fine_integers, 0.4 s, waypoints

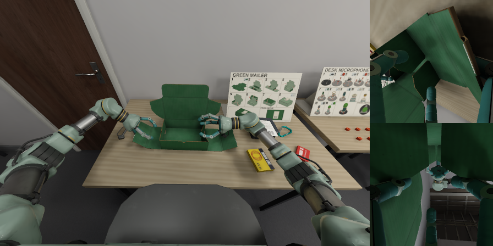R 549 -81 905, 9 97 -21, -84 18 52, 70, tips 0 -43 146, 37 21 145, -37 21 145. L 542 200 849, -2 -67 -74, 2 74 -67, 81, tips 0 50 147, 42 -24 146, -42 -24 147. Base. Head 1 45. Camera 104 2 1376, 70 1 -71, 1 -100 0
54944,-8076,90452,-9083,18194,14027,6996,0,-4324,14566,3709,2125,14549,-3723,2144,14549,54169,20006,84926,-467,-29244,11240,8146,0,4980,14650,4173,-2407,14647,-4189,-2388,14661,0,0,0,112,7904

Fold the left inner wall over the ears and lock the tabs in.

54596,-7846,88706,-8996,18249,14263,8040,0,-4786,14643,5076,1603,14466,-3748,2169,14554,54203,17125,90668,-484,-29290,11055,8994,0,5358,14652,4562,-2644,14646,-4514,-2606,14662,-18,-11,-2,100,7902
